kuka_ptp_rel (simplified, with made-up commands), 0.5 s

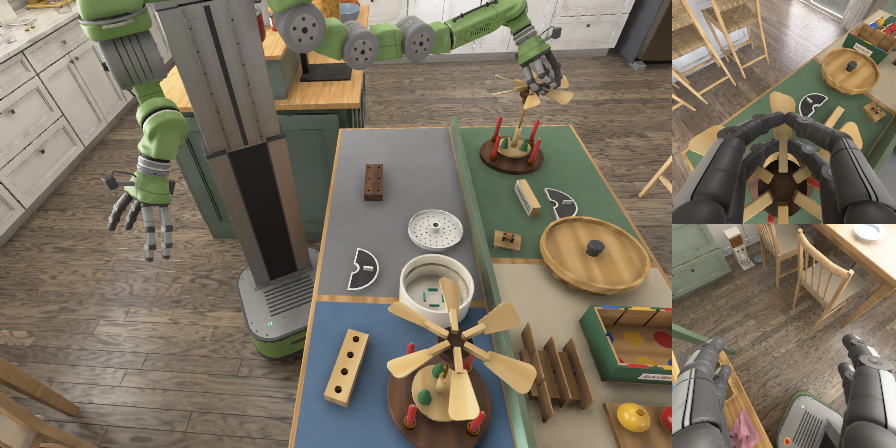R joints -7 -66 96 95 96 132 -87, 391 -299 276, 31 -53 -79, -86 -50 0, 126, tips 18 -74 147, 18 74 147, -18 74 147, -18 -74 147. L joints 86 61 12 28 73 -101 56, 291 877 278, 67 21 -71, 31 -95 1, 0, tips 18 7 146, 18 -6 146, -18 -12 147, -18 11 147. Torso joints 798. Base. Camera 1062 -69 839, -67 21 -71, 37 93 -8

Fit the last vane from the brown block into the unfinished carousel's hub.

L: PTP_REL {A1 0.00, A2 -0.05, A3 0.05, A4 0.04, A5 0.01, A6 -0.03, A7 0.04}
L: GRIP(15.6)
L: SET_thumb({thumb_x 0.0, thumb_y 10.6, thumb_z 2.1})
L: SET_index({index_x 0.0, index_y -11.6, index_z 2.0})
L: SET_middle({middle_x 0.0, middle_y -10.3, middle_z 1.9})
L: SET_ring({ring_x 0.0, ring_y 11.2, ring_z 1.9})
